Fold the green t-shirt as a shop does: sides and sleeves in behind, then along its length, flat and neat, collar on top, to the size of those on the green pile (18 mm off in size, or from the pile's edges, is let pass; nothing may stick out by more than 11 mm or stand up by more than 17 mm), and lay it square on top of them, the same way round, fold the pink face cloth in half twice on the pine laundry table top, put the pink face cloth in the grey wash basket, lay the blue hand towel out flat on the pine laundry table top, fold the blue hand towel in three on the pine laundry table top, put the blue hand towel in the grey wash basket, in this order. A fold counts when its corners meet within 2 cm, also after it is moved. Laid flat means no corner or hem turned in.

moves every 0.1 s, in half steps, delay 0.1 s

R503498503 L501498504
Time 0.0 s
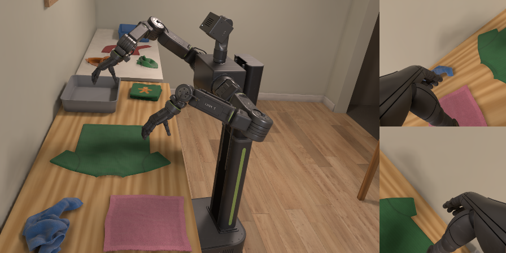C527 R416654642500600500404500472081t513490603i518589604m503590605r489590602l476588586e462605721 L483670556500600500596500528081t513510603i518411604m503410605r489410602l476412586e576647546

B504500496
B515501485
B528502471
R488506501 B538503461
L489504498 B542503458
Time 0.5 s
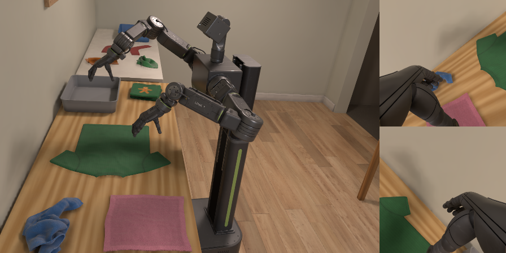C527 R408653648500600500403500478081t513490603i518589604m503590605r489590602l476588586e459606723 L470670559500600500597500522081t513510603i518411604m503410605r489410602l476412586e564646543

B539503462
B529502471
B514501485
hold
hold
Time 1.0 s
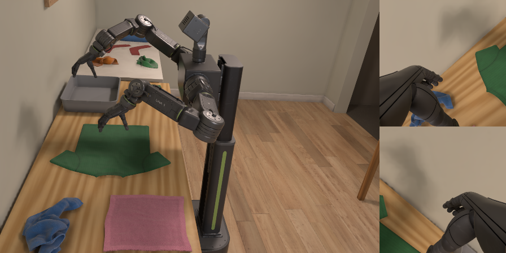C527 R389655659501600500401501488081t513490603i518589604m503590605r489590602l476588586e449605730 L441671563501600500599499512081t513510603i518411604m503410605r489410602l476412586e533647538

hold
hold
hold
hold
hold
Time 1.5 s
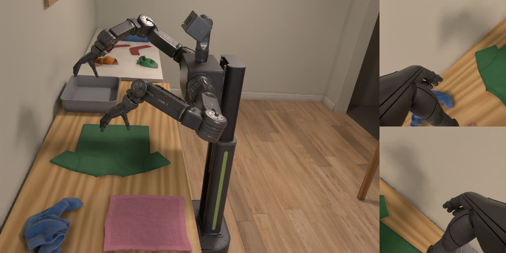C527 R390654658501600500401501488081t513490603i518589604m503590605r489590602l476588586e449606729 L442670563501600500599499512081t513510603i518411604m503410605r489410602l476412586e533646538

hold
hold
hold
hold
hold
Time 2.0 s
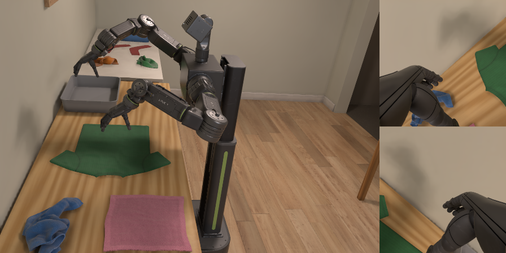C527 R391654658500600500401500488081t513490603i518589604m503590605r489590602l476588586e449605729 L443670563500600500599500512081t513510603i518411604m503410605r489410602l476412586e533647538

hold
L504500499500498500500
L503504495502496501500
L500510492506494501500
L500514490508492500500
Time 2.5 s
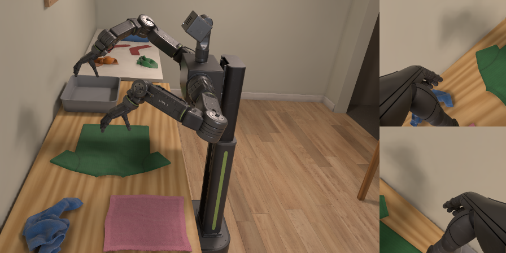C527 R391654658500600500401500488081t513490603i518589604m503590605r489590602l476588586e449605729 L443671563500600501599500514081t513510603i518411604m503410605r489410602l476412586e534647538

Re500500498 L499518486510488500500e504518501
L499524486513486501500e504524501
L497530486515484503500e505530503
L495538487519484502500e501534504
L490544492521484501500e499540504
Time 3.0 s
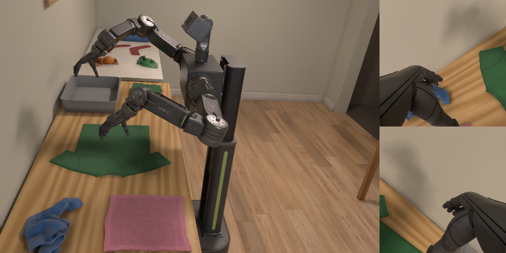C527 R391654658500600500401500488081t513490603i518589604m503590605r489590602l476588586e449606729 L442677559499599511597498524081t513510603i518411604m503410605r489410602l476412586e535651538

L485550499523486501500e493546506
L478554509525488500500e485546506
L472558521525488500500e475550508
L463560535527490500500e467552510
L457562551527494500500e458554512
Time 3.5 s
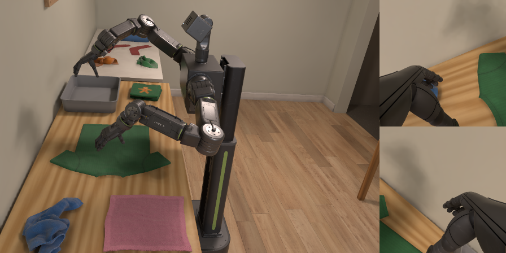C527 R391654658500600500401500488081t513490603i518589604m503590605r489590602l476588586e449605729 L437689561497596529594493533081t513510603i518411604m503410605r489410602l476412586e533662540

L450560565525500500500e446548513
L443556581523504501500e436546515
L438548595518506500500e424538518
L436542604514510499500e416528520
L438534611510512500500e409514522
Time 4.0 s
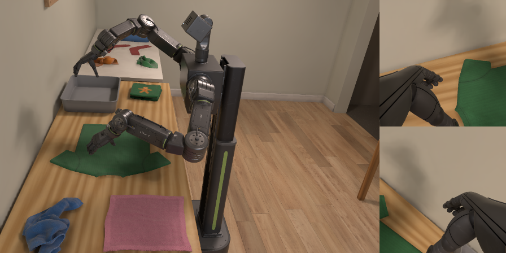C527 R391654658500600500401500488081t513490603i518589604m503590605r489590602l476588586e449605729 L424701578499589546594486530081t513510603i518411604m503410605r489410602l476412586e521672543

L440528613506516499500e405502523
L446520609500516500500e405486523
L450516602492518500500e405472523
L456512591486518501500e409460524
L460510575482516502500e413450525
